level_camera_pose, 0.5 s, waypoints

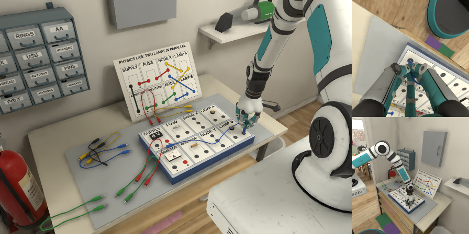R 301 706 820, 0 100 0, -99 0 -16, 1, tips 0 -8 146, 8 -3 147, 5 8 147, -4 8 147, -8 -2 147. Base. Camera 811, 1 63 77, 100 -1 0
R575676455500600500401500484001t500500500i500500500m500500500r500500500l500500500 B500500500

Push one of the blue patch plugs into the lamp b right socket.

R575679455500600500401500484000t500509494i486505490m490487490r506490494l512505493 B501500500
